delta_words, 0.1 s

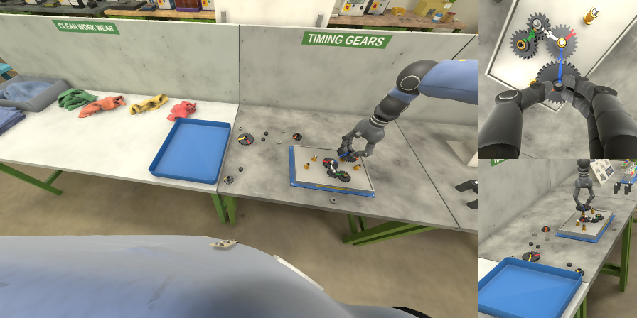R 537 601 478, 0 100 0, -37 0 93, 15, tips 0 -19 176, 15 18 177, -15 19 178. Base. Camera 707, 0 81 58, 100 1 0

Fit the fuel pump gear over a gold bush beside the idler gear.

R left 1 down 2 tipaway 0 close 15t500529486i500478490m500476490 B500500500
